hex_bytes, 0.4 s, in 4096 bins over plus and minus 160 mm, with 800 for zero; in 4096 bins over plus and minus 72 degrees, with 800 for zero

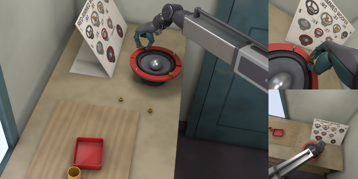R 101 943 1253, 1 100 -2, -87 2 50, 24, tips 15 28 122, 24 67 123, 6 67 123, -8 30 77, -18 31 69. Base. Camera 1059, 5 70 72, 100 -7 0

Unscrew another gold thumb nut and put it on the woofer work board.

80A80A804801805D29BEC8008008008008008008008008007F48068127FC80D80A800800800
